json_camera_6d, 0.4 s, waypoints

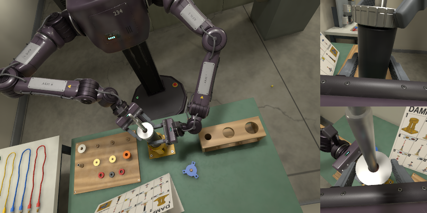R -63 103 783, 68 67 30, -65 74 -18, 71. L -46 139 861, -94 26 22, -15 -89 44, 60. Base. Camera 1745, -21 -40 -89
{"right": {"position": [-0.063, 0.103, 0.783], "rotation": [0.343, 0.073, -0.937, -0.648, 0.741, -0.179], "gripper": 0.071}, "left": {"position": [-0.046, 0.139, 0.861], "rotation": [-0.309, -0.381, -0.871, -0.146, -0.886, 0.440], "gripper": 0.060}, "base": [0.000, 0.000, 0.000]}

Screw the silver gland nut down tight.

{"right": {"position": [-0.062, 0.102, 0.783], "rotation": [0.046, 0.274, -0.961, -0.930, 0.363, 0.059], "gripper": 0.060}, "left": {"position": [-0.045, 0.140, 0.860], "rotation": [-0.306, -0.369, -0.878, -0.155, -0.890, 0.429], "gripper": 0.050}, "base": [0.000, 0.000, 0.000]}
